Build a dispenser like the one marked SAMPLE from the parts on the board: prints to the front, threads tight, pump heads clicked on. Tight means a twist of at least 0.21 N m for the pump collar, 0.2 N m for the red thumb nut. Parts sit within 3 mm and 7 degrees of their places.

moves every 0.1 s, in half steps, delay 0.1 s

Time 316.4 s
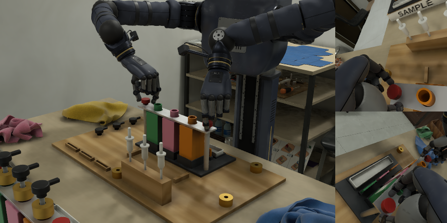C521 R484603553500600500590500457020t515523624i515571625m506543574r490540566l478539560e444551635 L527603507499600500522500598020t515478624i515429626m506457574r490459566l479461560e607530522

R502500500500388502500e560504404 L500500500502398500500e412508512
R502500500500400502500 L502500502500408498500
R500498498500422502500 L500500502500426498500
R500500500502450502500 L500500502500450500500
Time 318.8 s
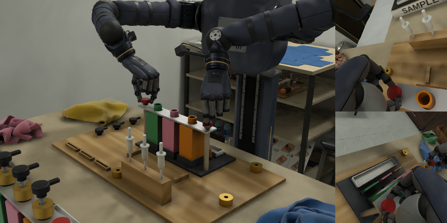C521 R484603553499600501589501455010t513527624i516561625m506544568r490540561l479540554e443549637 L527604507501600500525500597009t515470624i515436625m507456568r491460560l479460555e609530521

R496500502498580498500 L500500502502572502500
R498500504500572500500m500500497r500501498l500501498 L500500502502566500500m500500497l500499498
R498498504500568500500 L500500502500562500500m500499498r499499499
R498500504500564502500 L500500502500558502500e528512502
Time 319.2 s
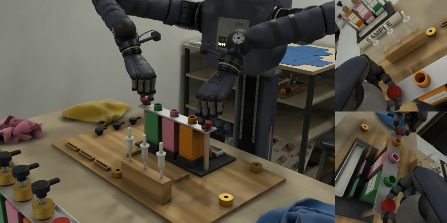C521 R484603553500600500547500412010t513528624i516562626m507544565r490541558l479540552e443536645 L527604507500600500573500568009t515470624i515436625m507456564r491459557l479459552e623533522

R500500506500562502500m500501498r500501499l500501499e516460492 L500500504502556500500
R500500506502564502500 L500500502502558500500r500499499l500499499
R498500504500570500500 L500500502500564500500
R498500504500574502500t509536484r500501499 L500498504500568500500
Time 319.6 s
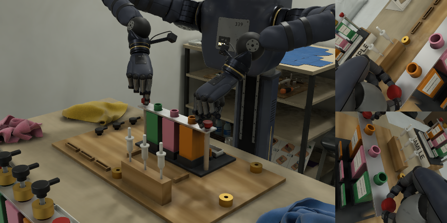C521 R484603553500600500508500400010t513529624i516563626m507544563r490542557l478541551e446527644 L527604506500600500593500537010t515470624i515436625m507455563r490458557l478459551e627536522

R500500504500580502500 L500500502500572500500
R500500504502586502500e536484438 L500500502500578500500
R502500504502590502500 L502498504500584500500
R502500504502598502500e554486420 L502498502500592500500
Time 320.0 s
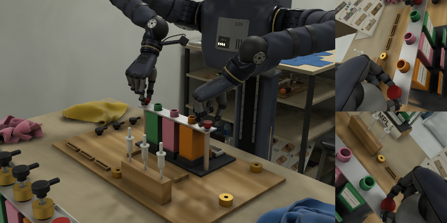C521 R484603552501600499447500415010t515529624i516563626m507545562r490543556l478542551e451525635 L526604506500600500598500480010t515471624i515436625m507455563r490457556l478458551e625545520

R502500504502606502500 L500500502500598500500
R502500504502610502500e562502418 L500500502500602500500
R504500504502610502500 L502498502500602500500
R504500502502610500500 L502498502500600500500e398502508
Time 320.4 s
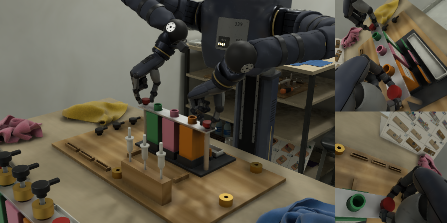C521 R483603553500600499403500474010t517529624i516563626m507545562r490543556l478542551e462524619 L526604507500600500562500422010t515470624i515436625m507455563r490457556l478458551e610551517

R504498502502606500500 L502498502498598500500
R504498502502588500500e536524458 L502498502498584498500
R504498502502566500500t504536484 L502498500498564498500
R504498502502536500500 L502498500498536498500
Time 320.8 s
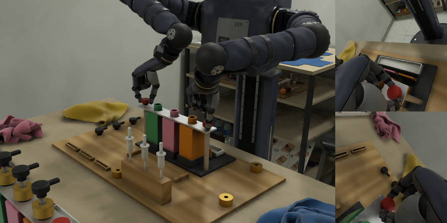C521 R483603553500600499411500546010t517528624i516563626m507545562r490543556l478542551e471529608 L526604507499600501498501400010t515471624i515436625m507455563r490457556l478458551e590552520

hold
R504498500500502500500
hold
hold
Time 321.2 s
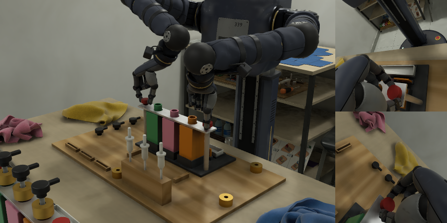C521 R483603553500600500420500560010t517528624i516563626m507545562r490543556l478542551e472530606 L526604507500600501483501402010t515471624i515436625m507455563r490457556l478458551e585552521

R504498500500494500500t501528490i505470487 L502498500500496500500t503472490i505529488
R504498500500488500500t500510498i501489497 L502498500500490500500t501490497i502510497
R504498500500474500500t500499500i500501500 L504498500500476500500t500501500i499499500
R504500500500456500500t500498500i499502500 L504498500498458500500t500502500i498498500e540496488
